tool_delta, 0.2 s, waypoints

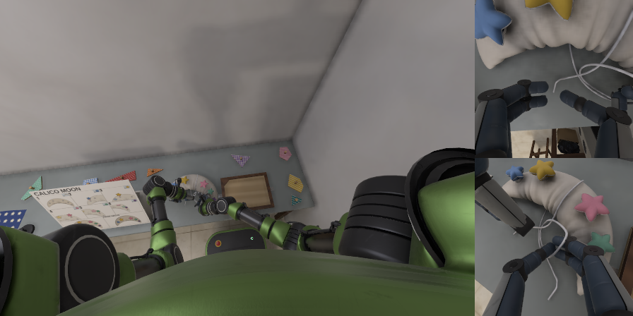R -199 947 241, -43 75 51, 76 0 65, 0, tips 0 -6 144, 12 6 146, -12 6 146. L -299 957 242, -1 100 0, 100 1 -5, 16, tips 0 17 129, 12 -16 130, -12 -16 131. Base. Head -8 62. Camera 993, 0 88 47, 100 0 0

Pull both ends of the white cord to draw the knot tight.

R498504495t500500500i500500500m500500500 L501502514500500515499t500500500i500500500m500500500 B500500500
